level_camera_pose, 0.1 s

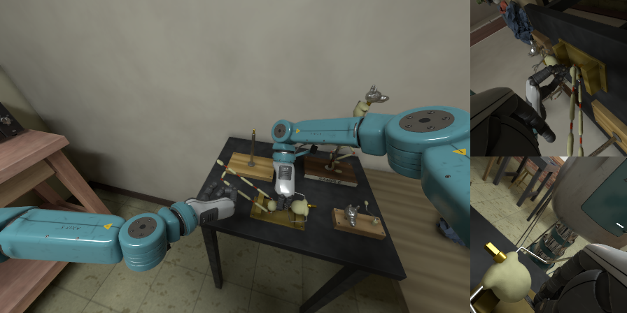R 149 467 326, 4 100 -4, -24 -3 -97, 0, tips 15 45 124, 21 54 126, 4 52 125. L -32 364 309, 7 25 97, -99 -6 9, 16, tips 15 -25 125, 15 -68 125, 6 -43 74. Base. Head -6 40. Camera 1379, 0 64 77, 100 0 0
R537617331504600496476497403000t500500500i500500500m500500500 L492591327507525597401494509016t500500500i500500500m500500500 B500500500 E500500

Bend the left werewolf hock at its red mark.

R537618331504600496477497403000t501505498i499495498m500499500 L492592328512527595401510510015 E501500
